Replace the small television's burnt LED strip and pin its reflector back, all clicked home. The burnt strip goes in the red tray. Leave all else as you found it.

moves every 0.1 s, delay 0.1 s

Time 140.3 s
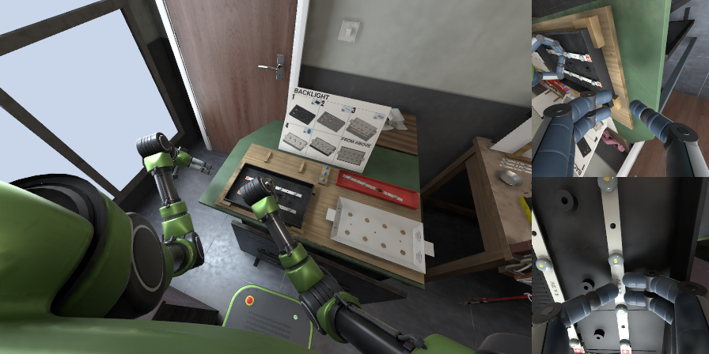C555 R504684346501600505463505407004t500489629i512511631m488511631e541651256 L443665374569572509437555554022t500520646i512481646m488481646e443653287

hold
R501502499500500500500
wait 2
R501501499t500500499i500500499m500499499
R501500499t500495500i500504499m500504499
Rt500492501i500506500m500506500
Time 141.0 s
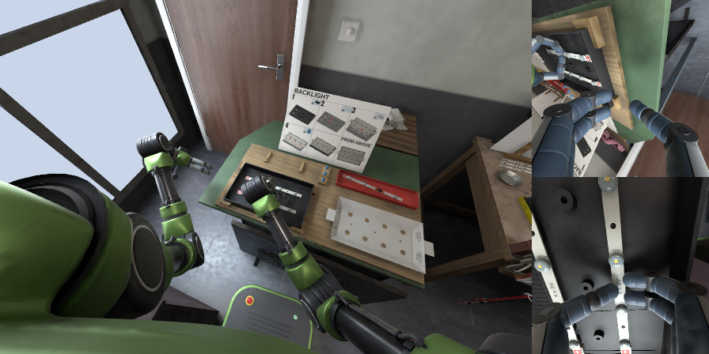C555 R504685346501600504463504407005t500489628i512511630m488511631e541651256 L443665374569572509437555554022t500520646i512481646m488481646e443653287

Rm500507500
Rt500495501m500504500
Rt500498500
Ri500501500
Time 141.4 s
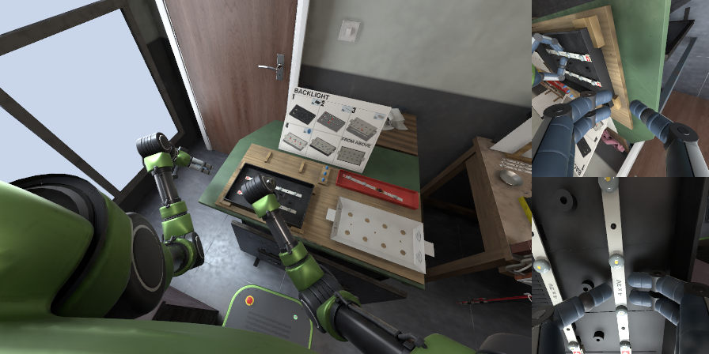C555 R504685346501600504463504407019t500481629i512517631m488517631e541651256 L443665374569572509437555554022t500520646i512481646m488481646e443653286

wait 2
R500495499e499496501 L501495499e500496500
R500488499e499489501 L501488499e500489500
R500479499e499480501 L501479499e500481501
R501471498e499474502 L500470499e499474502
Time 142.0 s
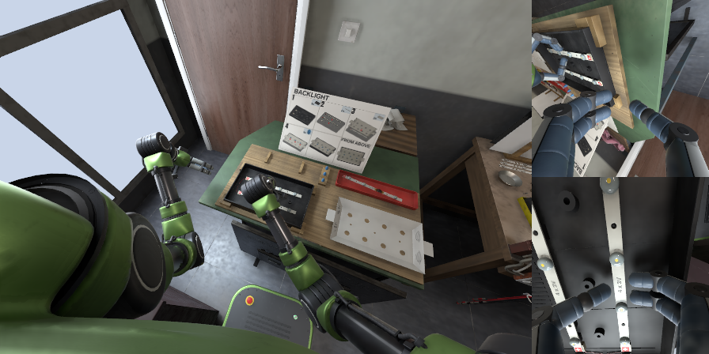C555 R504684346501600504463504407019t500481629i512517631m488517631e541651256 L443665374569572509437555554022t500520646i512481646m488481646e443653286

R501465498e499471502 L500465498e499471503
R501466498e499470502 L500466498e499471502
R501468499e499470502 L501468499e500471501
R501471499e499470501 L501471499e500471500
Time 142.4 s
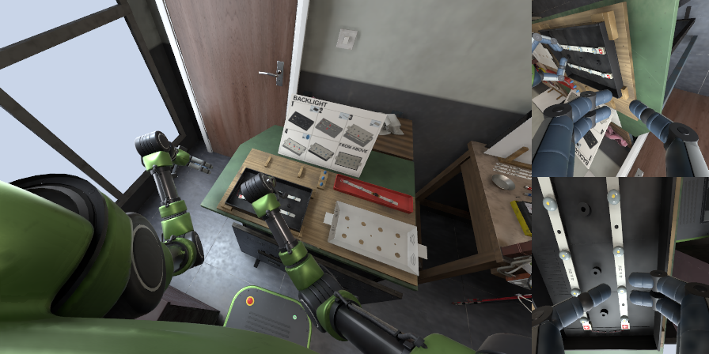C555 R504683346501600504463504407019t500481629i512517631m488517631e541652256 L443664374569572509436555554022t500520646i512481646m488481646e443654287

R500470499e499470501 L501470499e500471501
R500471499e499471501 L501471499e500471500
R500472499e499471501 L501471498e500471500
R501474499e500471500 L501473498e500472499
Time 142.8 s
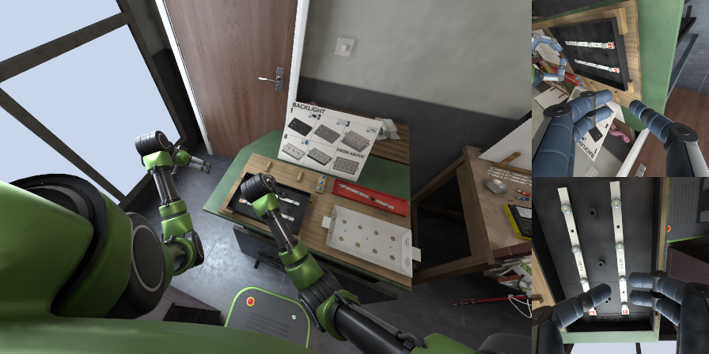C555 R504683346501600504463504407019t500481629i512517631m488517631e541651256 L443664374569572509436555554022t500520646i512481646m488481646e443653287

R501479499e500473500 L501478498e501474498
hold
hold
hold
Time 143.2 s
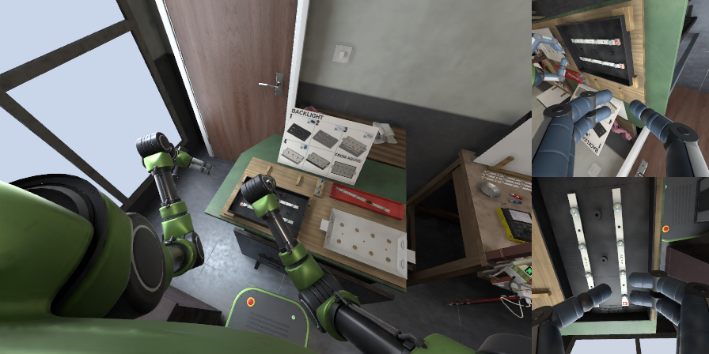C555 R504685346501600504463504407019t500481629i512517631m488517631e541651256 L443665374569572509437555554022t500520646i512481646m488481646e443653286

hold
L500498499
Rt500493507i500507506m500507506 L500498499
Rt500476516i500524515m500524515
Rt500457517i500543517m500543517
Rt500456509i500547509m500547509
